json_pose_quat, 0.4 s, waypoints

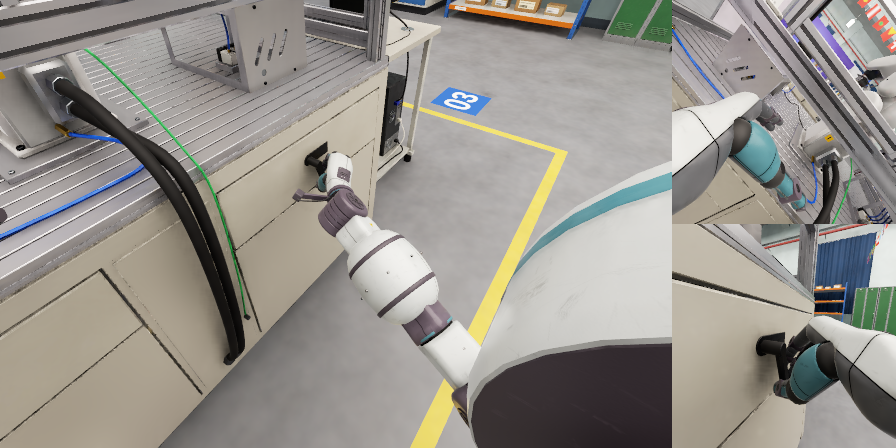R 716 -657 618, 66 -33 -67, 13 -83 54, 17, tips 21 38 154, 30 78 154, 6 72 154. L 674 -4 976, 61 -77 -19, -77 -63 9, 119, tips 21 13 152, 30 -130 154, 6 -130 154. Camera 237 -65 1193, 42 -57 -71, -81 -59 0
{"right": {"position": [0.716, -0.657, 0.618], "rotation": [0.243, 0.899, 0.163, 0.325], "gripper": 0.017, "thumb": [0.021, 0.038, 0.154], "index": [0.030, 0.078, 0.154], "middle": [0.006, 0.072, 0.154]}, "left": {"position": [0.674, -0.004, 0.976], "rotation": [0.301, 0.710, -0.304, 0.559], "gripper": 0.119, "thumb": [0.021, 0.013, 0.152], "index": [0.030, -0.130, 0.154], "middle": [0.006, -0.130, 0.154]}}

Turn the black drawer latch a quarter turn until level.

{"right": {"position": [0.717, -0.679, 0.634], "rotation": [0.321, 0.842, 0.281, 0.330], "gripper": 0.000, "thumb": [0.023, 0.059, 0.148], "index": [0.030, 0.068, 0.151], "middle": [0.006, 0.067, 0.152]}}
